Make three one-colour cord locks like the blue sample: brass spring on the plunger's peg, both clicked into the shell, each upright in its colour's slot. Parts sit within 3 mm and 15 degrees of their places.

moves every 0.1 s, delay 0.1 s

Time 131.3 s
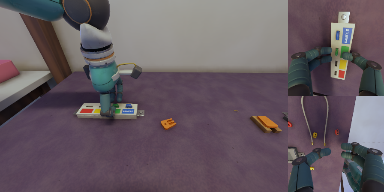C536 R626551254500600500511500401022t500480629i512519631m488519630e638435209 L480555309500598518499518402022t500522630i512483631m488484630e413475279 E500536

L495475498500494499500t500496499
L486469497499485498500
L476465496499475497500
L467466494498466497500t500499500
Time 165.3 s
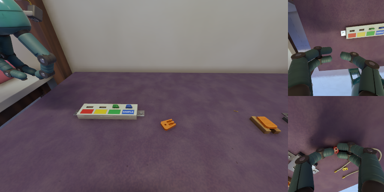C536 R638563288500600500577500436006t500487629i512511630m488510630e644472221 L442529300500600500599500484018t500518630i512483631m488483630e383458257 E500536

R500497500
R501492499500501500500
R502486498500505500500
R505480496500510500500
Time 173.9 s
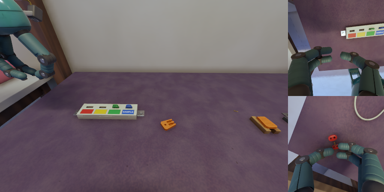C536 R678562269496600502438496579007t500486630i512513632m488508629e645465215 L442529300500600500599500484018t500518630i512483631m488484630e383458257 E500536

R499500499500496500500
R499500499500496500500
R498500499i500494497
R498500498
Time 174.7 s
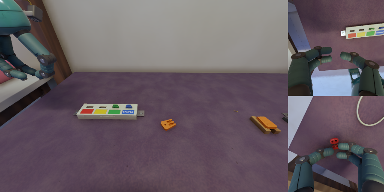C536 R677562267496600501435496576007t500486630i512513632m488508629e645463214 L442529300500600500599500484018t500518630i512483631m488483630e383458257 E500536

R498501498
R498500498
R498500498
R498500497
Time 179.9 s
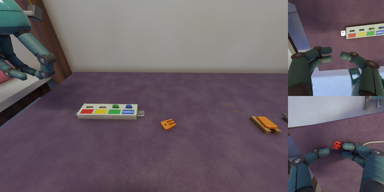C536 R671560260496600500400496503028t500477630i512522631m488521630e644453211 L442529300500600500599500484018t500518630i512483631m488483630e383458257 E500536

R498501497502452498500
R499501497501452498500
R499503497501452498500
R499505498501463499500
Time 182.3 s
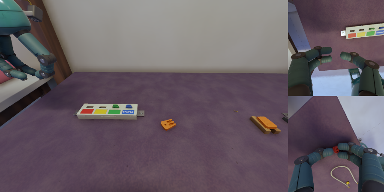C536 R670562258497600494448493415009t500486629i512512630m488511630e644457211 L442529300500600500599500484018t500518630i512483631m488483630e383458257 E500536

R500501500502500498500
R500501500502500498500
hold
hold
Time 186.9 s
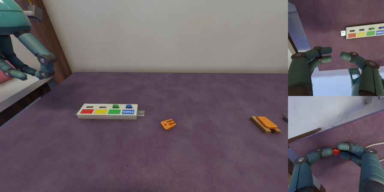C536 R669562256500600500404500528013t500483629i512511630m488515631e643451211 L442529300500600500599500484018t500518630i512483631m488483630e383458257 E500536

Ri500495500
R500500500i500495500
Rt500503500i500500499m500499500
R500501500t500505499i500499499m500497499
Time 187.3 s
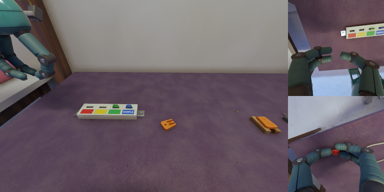C536 R669562256500600500404500528012t500482629i512506630m488516630e643451211 L442529300500600500599500484018t500518630i512483631m488483630e383458257 E500536

Rm500496499
hold
Rt500503499
Ri500499500m500496499
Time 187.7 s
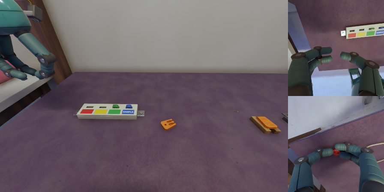C536 R669562256500600500404500528009t500485629i512505629m488515630e643451211 L442529301500600500599500484018t500518630i512483631m488483630e383458257 E500536

hold
Lt500501500i500499500m500498500
R500499500
R500497500 Lm500499500
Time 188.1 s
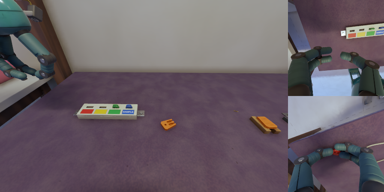C536 R669562256500600500404500528008t500485629i512505629m488515631e643451211 L442529301500600500599500484019t500519630i512483631m488483630e383458257 E500536

R498491501500499500500
R493485502501497499500
R481479506503492498500t500502499
R468476510504486497500
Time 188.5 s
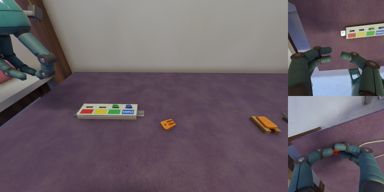C536 R667558257501600501403500525008t500485629i512505629m488515631e642447211 L442529300500600500599500484020t500519630i512482631m488482630e383458257 E500536

R458477515506482497500
R453481517507480498500
R449484518508478498500
R449486517508478498500
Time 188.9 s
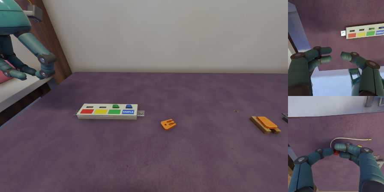C536 R649549263503599511400504498008t500485629i512505629m488515631e636433213 L442529301500600500599500484020t500519630i512482631m488482630e383458257 E500536

R448488518508478499500
R448489518508478500500
R449491518508478501500
R449491518508478501500
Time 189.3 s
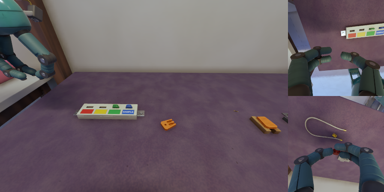C536 R626543271499597523406507466008t500485629i512505629m488515631e631425216 L442529301500600500599500484020t500519630i512482631m488482630e383458257 E500536

R449492518508479502500e504506501
R449493518508479503500e511515497
R449494519507479503500e517526497
R449495518507479503500
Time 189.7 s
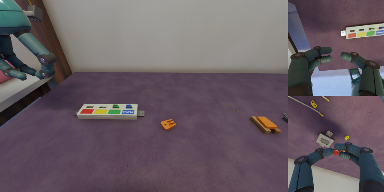C536 R603540279487594532422510439008t500485629i512505629m488515631e632427217 L442529300500600500599500484020t500519630i512482631m488482630e383458257 E500536

R458496515506483503500
R470496512504488503500e529576481
R475497509503490503500e519567489
R474498509503490503500
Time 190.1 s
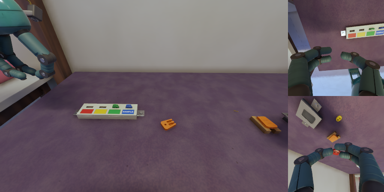C536 R586538285476591534437512423008t500485629i512505629m488515631e643452212 L443529300500600500599500484020t500519630i512482631m488482630e383458257 E500536

R468497512503487503500
R457497516504483504500
R449496519505481505500
R447496519505480506500
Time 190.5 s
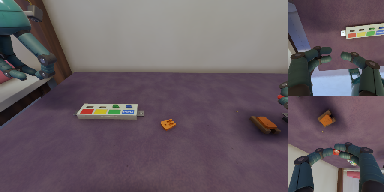C536 R570537290464587533454514412008t500485629i512505629m488515631e644474217 L442529300500600500599500484020t500519630i512482631m488482630e383458257 E500536

R447496519504481506500 L506497502500500498500
R447496519504481506500 L515492506500499496500
R448496520504481506500 L525488510500498491500
R448497520503482506500 L532486513499496484500
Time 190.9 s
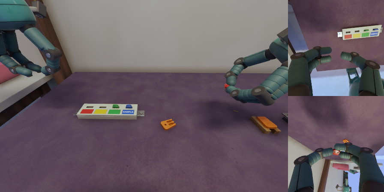C536 R547535298448582525480517403008t500485629i512505629m488515631e636493234 L447527302504600500599496485020t500519630i512482631m488482630e384458259 E500536

R448497519502483506500 L535487514499496480500
R448497519501484506500 L533490514499495479500
R447497520501485506500 L533493513499495479500
R448498520501486506500 L532495512498496479500
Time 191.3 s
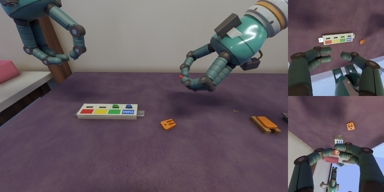C536 R524534306436576512504518402008t500485629i512505629m488515631e621503252 L462522308532595500594468491020t500519630i512482631m488482630e386461261 E500536

R449498519501487505500 L533498512498496479500
R449498519501489504500 L535501512498496478500
R456499516501493503500 L535506510498496480500e507523506
R466500512500496502500 L535511509498497484500e511523508
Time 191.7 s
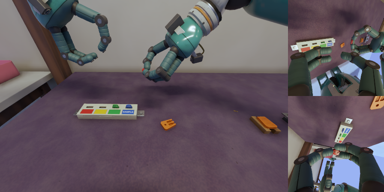C536 R502533314430571500520520404008t500485629i512505629m488515631e601506267 L477521314560580500580440498020t500519630i512482631m488482630e388470262 E500536

R480500507 L530513506499498489500
R492499503 L521512503499499494500
L512509500500499497500
hold
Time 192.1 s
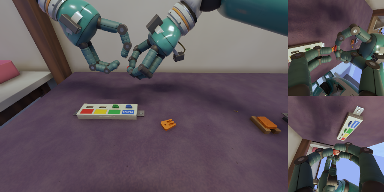C536 R494533316429571498522520405008t500485629i512505629m488515631e592506271 L489526316571571500571429501020t500519630i512482631m488482630e392478266 E500536

L500501500
hold
hold
L501502500499501500500
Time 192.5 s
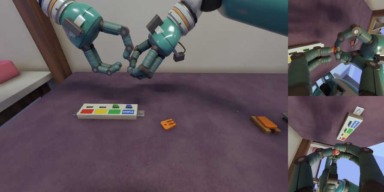C536 R494533316429571499522520405008t500485629i512505629m488515631e592506271 L489527316571570501570429501020t500519630i512482631m488482630e393479266 E500536

L501504500498502500500
L504508500497502501500
L508510500
L509510500
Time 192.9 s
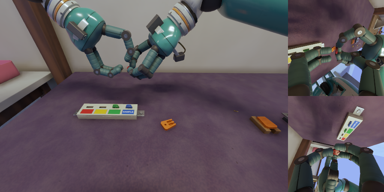C536 R494533316429571499522520404008t500485629i512505629m488515631e592506271 L491529316571571497571430501020t500519630i512482631m488482630e394481267 E500536

L507507499
L504504499
hold
Rt500501500m500496497
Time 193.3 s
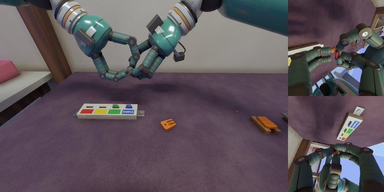C536 R494533316429571499522520405008t500485629i512505629m488515631e592506271 L493532316570571497571430501020t500519630i512482631m488482630e397482268 E500536

L500500500
Lt500499500i500501500
Rt500503499m500495498 Lt500494500i500505500m500505500
Rm500497499
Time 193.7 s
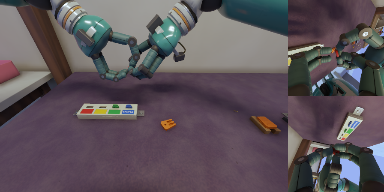C536 R494533316429571499522520405007t500485630i512505629m488513629e592506271 L493532316570571497571430501020t500519630i512483631m488482630e397482268 E500536

Ri500499500m500497500 Lt500498500i500505500m500505500
Lt500502500i500505500m500505500
Li500505500m500505500
Li500505500m500505500
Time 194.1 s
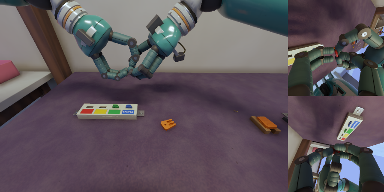C536 R494533316429571499522520405006t500485630i512504629m488513630e592506271 L493532316570571497571430501011t500517630i512489631m488488630e397482268 E500536

Ri500501500m500498499 Li500505500m500505500
Li500500499m500505500
Lt500497499i500501499m500500499
Lt500495498i500502498m500500499
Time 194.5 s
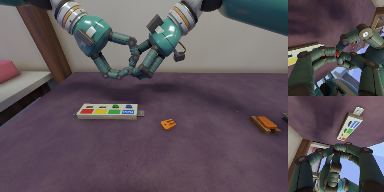C536 R494533316429571499522520405007t500485630i512504629m488513630e592506271 L493532316570571497571430501008t500518630i512491631m488494631e397482268 E500536

Li500504498m500501498
Lt500496498
Lt500497499
Lm500502500
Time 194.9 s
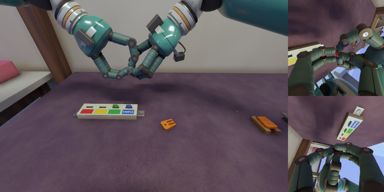C536 R494533316429571499522520405007t500485630i512505629m488513630e592506271 L493532316570571497571430501005t500514629i512492631m488493629e397482268 E500536

Li500504498
Lt500497499
Li500505498m500502499
Lm500503499
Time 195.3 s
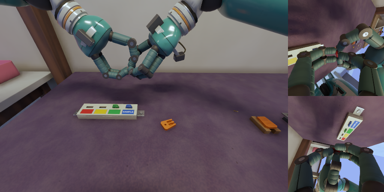C536 R494533316429571499522520405007t500485630i512505629m488514630e592506271 L493532316570571497571430501004t500513629i512492631m488494630e397482268 E500536

hold
Rt500501500m500499500
Rt500499500m500500499
Rt500498500i500502500m500502500 Li500504498m500502499
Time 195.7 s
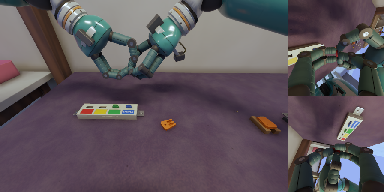C536 R494533317429571499522520405007t500485630i512505629m488514630e592506271 L493532316570571497571430501003t500513629i512492631m488494630e397482268 E500536

Rt500497500i500504500m500503500 Lt500498499
Rt500496500i500505500m500504500
Rt500493500i500512500m500507500 Li500503499
Rt500493501i500511501m500508501 Lt500498499i500503499
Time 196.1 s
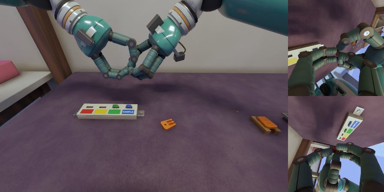C536 R494533316429571499522520404013t500483629i512509629m488516630e592506271 L493532316570571497571430501001t500512628i512494630m488494630e397482268 E500536

Rt500494501m500508501 Lt500499500
Rt500498500m500506501 Lt500498500
Rt500502500
Rt500503500m500502501 Li500503499
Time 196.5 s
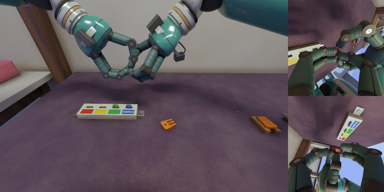C536 R494533316429571499522520404028t500477629i512518630m488524630e592506271 L493532316570571497571430501000t500512629i512494631m488495630e397482268 E500536

Rm500496500 Lm500501500
R503498500t500502500m500494500 L497498500501501500500
R508495499500501500500 L494495500
R518493497499505501500 L487493500504507500500
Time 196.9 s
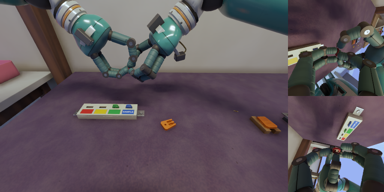C536 R495532316429571499522520404024t500479630i512518630m488521631e593506271 L492531316570571498571430500000t500512629i512494631m488496629e396482268 E500536

R528493494498509502500 L480492499508514500500
R539495490496515503500 L476494498513521501500
R547497485494520504500 L476498498516526502500
R552500482493523504500 L478502497518528504500
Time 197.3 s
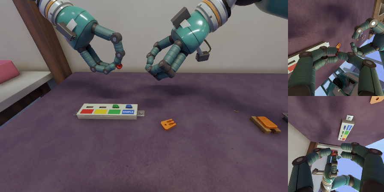C536 R509529313428568508504516401022t500480630i512518630m488519630e604506265 L484528315568573492569433474000t500512629i512494631m488496629e394481266 E500536

R553502482493524504500 L481504496518528506500
R553504482492524503500 L482506496518528508500
R552505482490525503500 L483508496518528510500
R551506482489525502500 L483511496518526512500e500488502
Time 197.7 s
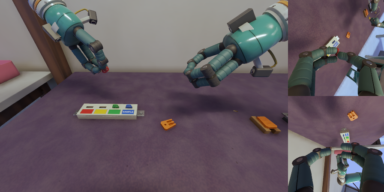C536 R532530306431567527468505405022t500480630i512518630m488519630e625505244 L475531313555582486555452432000t500512629i512494631m488496629e393480266 E500536

R551506481489525502500 L484512496519525514500
R551507481489525501500 L485513495519524515500
R551508481488525500500 L486516494518523517500
R551508482488525500500 L486520494518522518500
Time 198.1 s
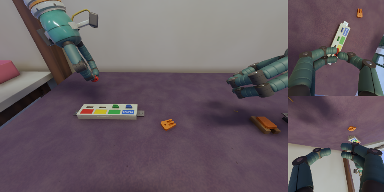C536 R554533298442571540436489424022t500480630i512518630m488519630e638497223 L467536312531595494531484406000t500512629i512494631m488496629e393476267 E500536

R551508482487525499500 L486524495519520520500
R551509482486524499500 L488526495517516518500
R551509482486524498500 L492527496512512514500
R550510482485524497500 L495523498507507509500
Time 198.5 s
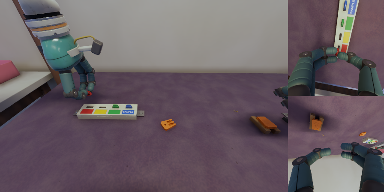C536 R577537291458580543413478456022t500480630i512518630m488519630e644483207 L461547310505599514504513401000t500512629i512494631m488496629e394475267 E500536

R550510482484524497500 L498516499504503504500
R550511482483524496500 L500509499
R550512481483523495500 L500504499
R550512483483522495500 L500501500
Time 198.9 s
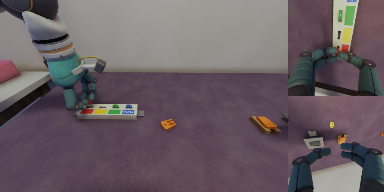C536 R599541283477591535403478494022t500480630i512518630m488519630e646473198 L461553309500598518499518402000t500512629i512494631m488496629e395478268 E500536

R550513483482521495500
R548514483482520494500
R546515483482520493500
R540515487484517494500
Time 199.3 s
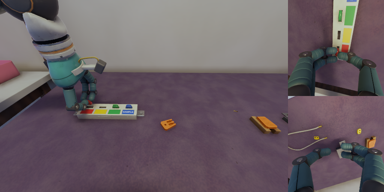C536 R620548275493599514405489529022t500480630i512518630m488519630e646469198 L461553309500598518499518402000t500512629i512494631m488496629e395478268 E500536

R529515490488512496500
R517511494493506497500
R507505498497502498500
hold
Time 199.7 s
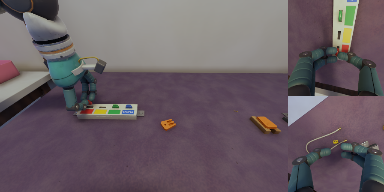C536 R632553271500600500410500545022t500480630i512518630m488519630e646466203 L461553309500598518499518402000t500512629i512494631m488496629e395478268 E500536

hold
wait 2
L500501500
L500503501
L500505501
